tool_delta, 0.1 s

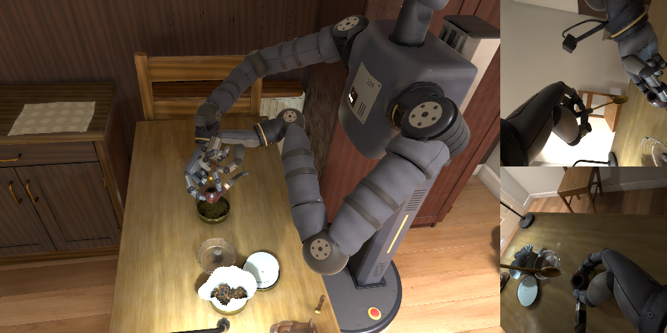R -76 738 712, 53 58 -62, -84 46 -29, 35, tips 14 21 124, 23 70 125, 6 71 125, -10 43 56, -22 42 51. L -64 595 647, -49 65 -59, 87 35 -33, 0, tips 18 -35 106, 19 -56 108, 6 -37 69, -10 -40 59, -21 -40 53. Camera 822, 3 67 75, 100 -5 0

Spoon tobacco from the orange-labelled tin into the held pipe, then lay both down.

R501511497496488492485t504535488i498482494m499484494r500500500l501499501 L501509509493517497500t502479487i504520486m500500500r500500500l500500500
